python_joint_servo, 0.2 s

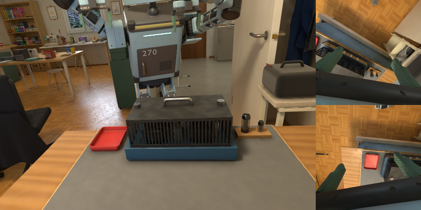R joints 22 134 32 108 139 -95 35, 366 -324 662, 0 0 -100, 0 100 0, 110. L joints 133 24 -68 99 112 -115 83, 419 92 615, 0 0 -100, 0 100 0, 110. Torso joints 412. Base. Camera 1413 -262 691, -90 16 -41, 21 97 -9
right.servo_j([0.376, 2.337, 0.554, 1.882, 2.427, -1.652, 0.606])
right.gripper.move(0.110)
left.servo_j([2.316, 0.419, -1.184, 1.733, 1.948, -2.004, 1.453])
left.gripper.move(0.110)
torso.move(0.412)
base.move(0.000, 0.000, 0.000)

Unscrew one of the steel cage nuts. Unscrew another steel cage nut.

right.servo_j([0.369, 2.340, 0.554, 1.876, 2.426, -1.652, 0.602])
left.servo_j([2.315, 0.417, -1.186, 1.726, 1.946, -2.005, 1.447])
base.move(0.040, 0.014, -0.035)
